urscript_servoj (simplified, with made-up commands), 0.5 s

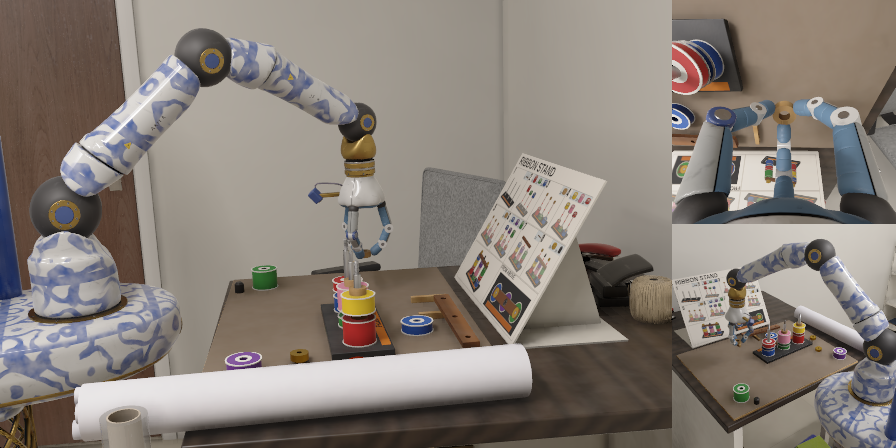R joints 4 40 14 81 -10 59 -32, 601 47 105, 1 1 -100, 72 70 1, 24, tips 0 -20 145, 18 10 145, -17 9 145. Torso joints 528. Base. Camera 68 -1286 449, 33 92 -20, 94 -35 -5
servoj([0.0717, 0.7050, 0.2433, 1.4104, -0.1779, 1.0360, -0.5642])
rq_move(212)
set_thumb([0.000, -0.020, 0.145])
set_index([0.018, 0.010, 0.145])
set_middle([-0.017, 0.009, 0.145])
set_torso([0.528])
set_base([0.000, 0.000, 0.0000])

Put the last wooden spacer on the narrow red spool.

servoj([0.2418, 0.4635, 0.2544, 1.5732, -0.1221, 1.1183, -0.7290])
rq_move(238)
set_thumb([0.000, -0.016, 0.144])
set_index([0.014, 0.008, 0.143])
set_middle([-0.012, 0.006, 0.143])
